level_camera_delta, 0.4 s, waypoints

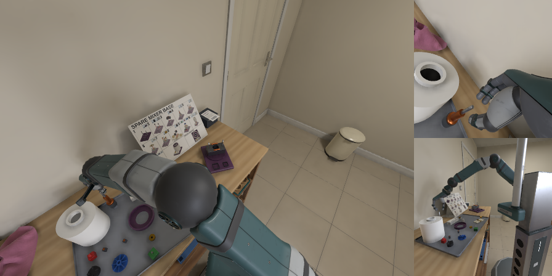R -433 600 305, -3 100 2, -89 -3 45, 31, tips 15 24 125, 24 70 125, 7 70 125. Base. Camera 780, 0 71 70, 100 0 0

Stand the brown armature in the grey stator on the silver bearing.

R494572497500500500499t500500499i500500500m500500500 B500500500
